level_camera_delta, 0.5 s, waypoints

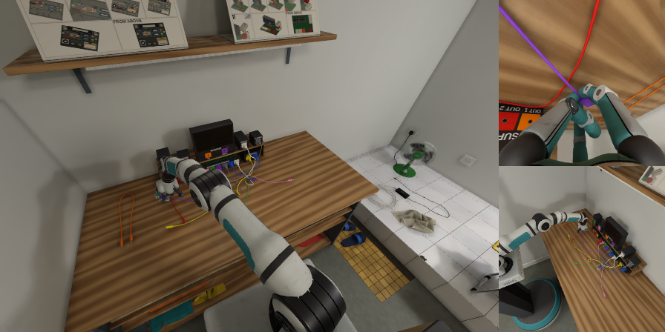R -439 826 643, -33 95 -1, -94 -33 -3, 33, tips 0 28 100, 7 -3 146, 14 14 148, -19 16 150, -11 -4 147. Base. Camera 865, 0 68 73, 100 0 0

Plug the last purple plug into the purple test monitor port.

R500500500500500500484t500500500i497502499m496501500r507494498l506503497 B500500500
